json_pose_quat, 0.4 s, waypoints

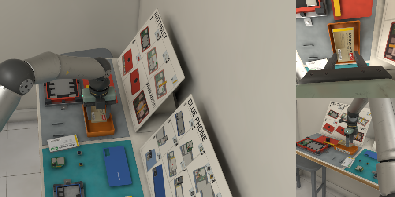R 421 -464 922, 0 0 -100, 1 -100 0, 55. Base. Camera -677 -301 2106, 68 -21 -70, -21 -97 9
{"arm": {"position": [0.421, -0.464, 0.922], "rotation": [0.001, 1.000, 0.004, 0.001], "gripper": 0.055}, "base": [0.000, 0.000, 0.000]}

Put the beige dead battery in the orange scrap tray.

{"arm": {"position": [0.415, -0.467, 0.915], "rotation": [0.002, 1.000, 0.004, 0.001], "gripper": 0.045}}
